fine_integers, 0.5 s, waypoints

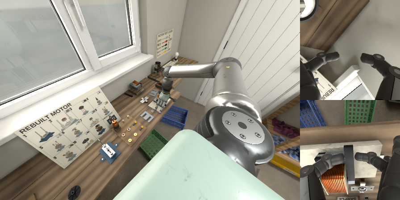R 450 -515 47, 3 0 -100, -18 98 0, 18, tips 0 -20 128, 23 87 141, 0 16 130, -23 79 144. L 495 424 259, 59 26 -77, 43 70 57, 39, tips 0 29 129, 23 -102 130, 0 -27 131, -23 -103 129. Base. Head -42 46. Camera 113 -54 682, 51 -47 -72, -67 -74 0
45018,-51494,4670,-2862,31012,1,1805,0,-1954,12779,2303,8741,14094,0,1621,13036,-2303,7913,14443,49519,42357,25855,8459,24190,6377,3855,0,2897,12912,2303,-10198,12953,0,-2729,13086,-2303,-10273,12887,0,0,0,-7361,8009

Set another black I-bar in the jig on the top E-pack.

43320,-51410,5543,-2881,31216,-86,2513,0,-2308,12920,2303,10228,12930,0,1989,13031,-2303,10164,12977,49537,42345,25862,8454,24191,6362,3855,0,2881,12914,2303,-10163,12986,0,-2812,13119,-2303,-10280,12879,9,7,1,-7359,8009
